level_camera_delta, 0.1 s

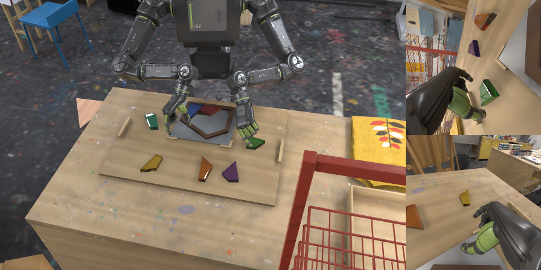R -141 1030 1063, 21 90 -39, -89 1 -46, 47, tips 15 4 124, 15 89 126, 6 43 74, -10 40 66, -22 39 60. L 150 1047 1023, 53 83 -18, 32 0 95, 53, tips 15 0 124, 15 -93 125, 6 -43 74, -10 -40 66, -21 -39 60. Base. Camera 1111, -3 71 70, 100 4 0

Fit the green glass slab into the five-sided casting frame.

R480500471499518500501t500499500i500500499m500500500r500500500l500500500 L500500500500500500501t500500500i500500500m500500500r500500500l500500500 B500500500
